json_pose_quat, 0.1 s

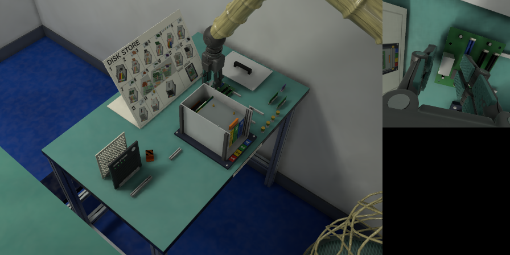R 734 -577 41, 0 0 -100, -82 57 0, 42. Base. Camera 699 627 1187, 6 -63 -77, -99 -10 0
{"arm": {"position": [0.734, -0.577, 0.041], "rotation": [0.001, -0.462, 0.887, -0.001], "gripper": 0.042}, "base": [0.000, 0.000, 0.000]}

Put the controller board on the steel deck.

{"arm": {"gripper": 0.002}}
